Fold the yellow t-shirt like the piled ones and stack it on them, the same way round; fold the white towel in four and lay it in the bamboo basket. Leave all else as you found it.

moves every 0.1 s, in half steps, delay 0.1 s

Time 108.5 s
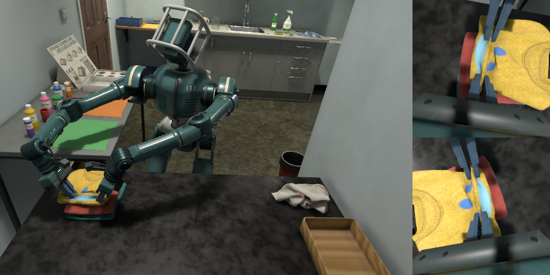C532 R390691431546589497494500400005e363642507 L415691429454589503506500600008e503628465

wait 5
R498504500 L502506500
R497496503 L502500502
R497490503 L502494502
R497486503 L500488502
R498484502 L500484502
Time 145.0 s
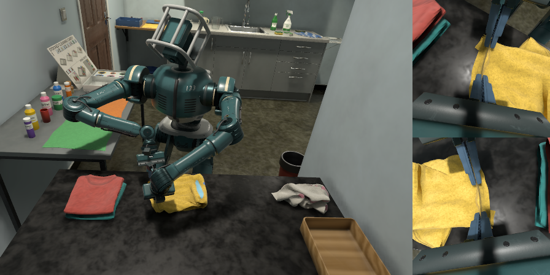C532 R458699463516585449405500470003e377631491 L464700445484585551596500530002e529626459

R495500513500516502500e509510494 L484500512500514500500
R495500513500516502500e511510493 L484500512500514500500
R495502513500516500500 L486502511500516500500
R495502515500516500500 L487502513500516500500
R495500515500516500500 L486500511500516500500
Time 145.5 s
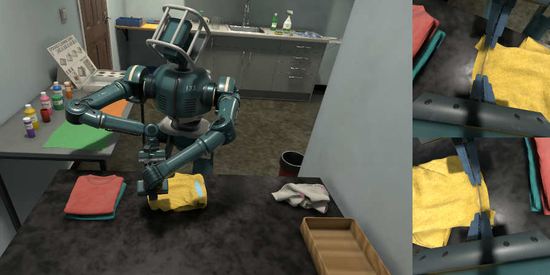C532 R457699467509585448401500484002e380634490 L460700449491585552599500516002e522626459

R495500513500516500500 L486500511500516500500
R495500513500516500500 L484500512500516500500
R495500515500516500500 L484500512500516500500
R497500513500514500500 L486500511500514500500
R497502507500510500500 L493502506500508500500
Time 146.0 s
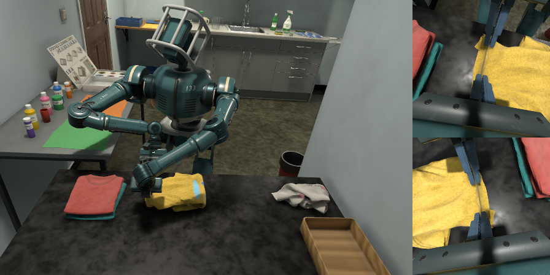C532 R456699471502585447400500497002e382636489 L456700452498585553600500503002e517627461

L498502502500504500500
R500500500 L500500500
hold
hold
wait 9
R500500500500500500519 L500500500500500500520
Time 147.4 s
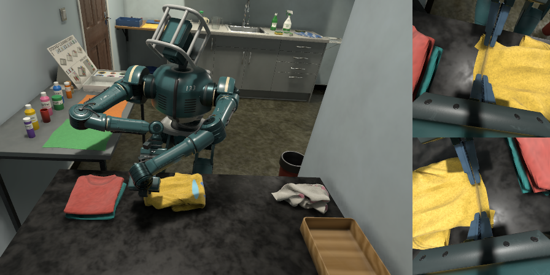C532 R455699472500585447400500501002e383638488 L455700452500585553600500499002e515628461

hold
hold
hold
R500498500502500500505 L500498498500500498504
R498490502504498501500 L501490494496500499500
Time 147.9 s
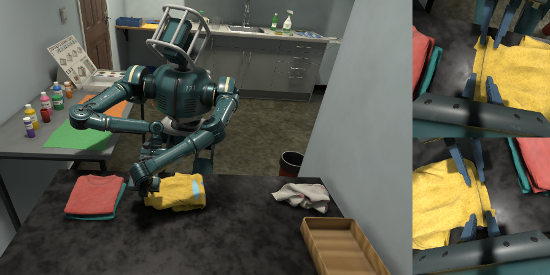C532 R455699472500585447400500501021e383637488 L455700452500585553600500499022e515628461

R497482503504498501505 L500482490494498499505
R498480502506498501500 L499478488494498501500
R498480502506498501504 L497480488494498501505
R498480502506498501500 L499480488494498499500
R498482502506498501504 L501482487494498499504
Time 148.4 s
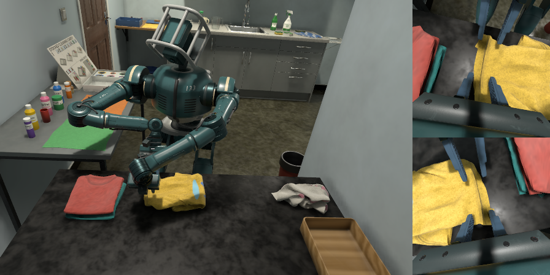C532 R455695472500587451400500500035e382634489 L455696450500587549600500500036e516624461

R501488504508500500500 L502488481492500500500
R503492503510500500504e500484498 L505492476490500500504
R505494505512498499500 L506494474488498501500
R505494505512498499504 L506494474487498499504
R503494503510498500500 L506494472489498498500
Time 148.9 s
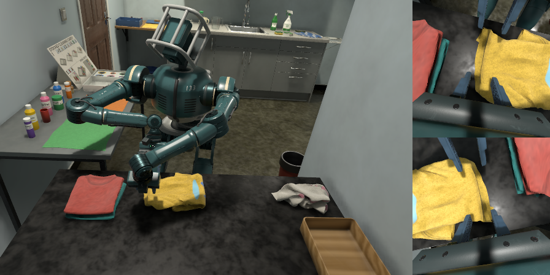C532 R456692473501591459400500498047e381631489 L456693444499591541600500502048e517620461

R501496504508498500500 L505494476492498500500e500486502
R500498502506500501500
L502500498498500500500
R502500500500500500500
hold
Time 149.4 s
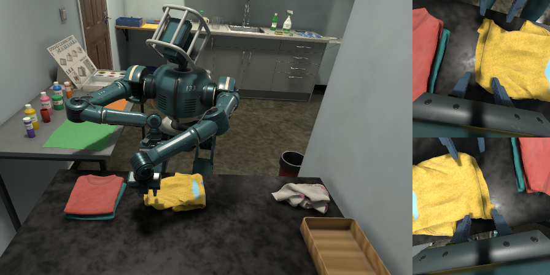C532 R456691474501593464400500498047e381630489 L457692440499593536600500502048e517618461

R502504500 L502504500
R503512495498496500500 L507512503502496500500
R505520493496492501500 L513520505504492501500
R506524492494492499500 L515524505506492501500
R509522494494492499500 L515524505504492501500
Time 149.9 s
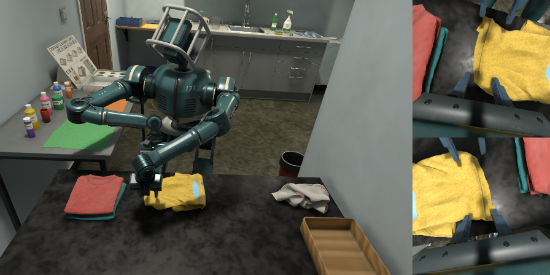C532 R457694473502593463400500494047e382632488 L459695441498593538600500506048e520620460

R507522494496492499500 L515522505504492499500
R507522494496492499500 L513520505504494499500
R503518495 L507518503
R502516498 L502516500
R500514500 L500514498
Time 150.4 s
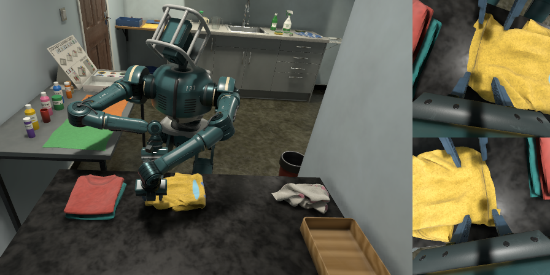C532 R458699471505591459401500489047e382635489 L462700442496591540599500511048e522623460

R500514500 L498514500
R500512500 L500516500
R500512500 L500514500
hold
hold
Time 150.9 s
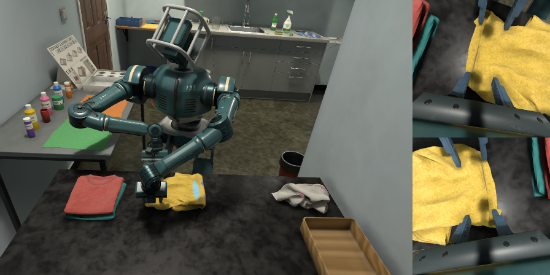C532 R458702472505591459401500489048e382637489 L462702442496591540599499511048e521624460

L500512500500500502500
hold
hold
R500510500
R500512500
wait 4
R500512500504500499490 L500512500500500502490
hold
L498512500
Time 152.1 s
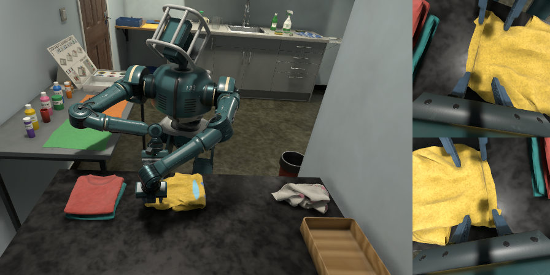C532 R458702471504591459401499489041e382637489 L462702442497591541599499511040e521625460

L496512501498500502497
hold
hold
R500512502502500498490 L498512500500500502490
hold
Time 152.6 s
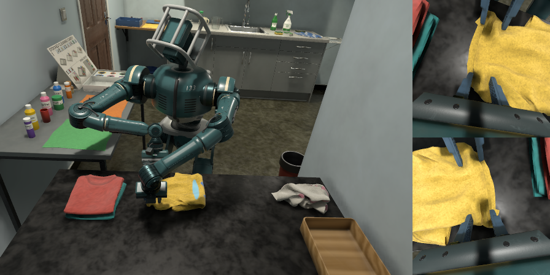C532 R458702471504591459401499489038e382637489 L462702442497591540599499511037e521624460

hold
hold
hold
hold
R500512502504500499497
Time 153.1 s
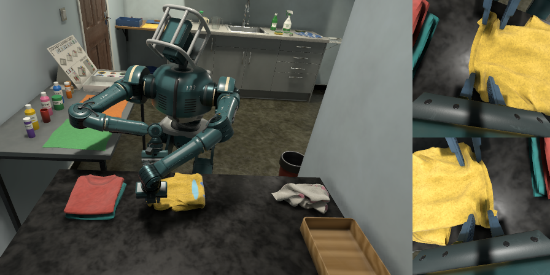C532 R458702471504591458401499489029e382637489 L462702442497591540599499511027e521625460

hold
R500512502502500500490 L496512501500500502490
hold
hold
hold
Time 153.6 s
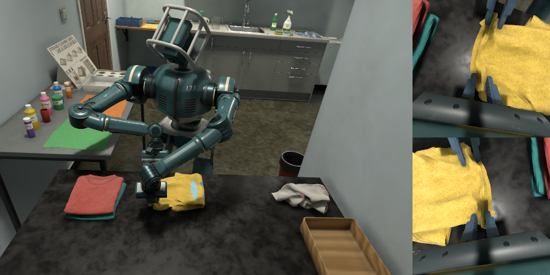C532 R458702471504591458401499489018e382637489 L462702442497591541599498511018e521625460

R500512502504500499491 L498512502498500502491
R500512502504500499491 L498512502498500502491
R500512500504500499495 L498514500500500502495
R500512500502500500495 L498512500500500502495
R498512500502500500500 L498512500500500502495
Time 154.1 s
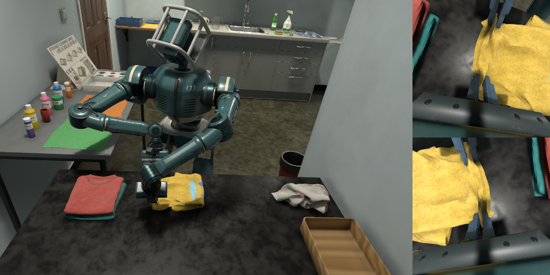C532 R458702471504591459401500489007e382637489 L462702442496592540599499511010e521624460

hold
hold
hold
L498512500500500500490
R500510500
R500504500 L500504502500502502500
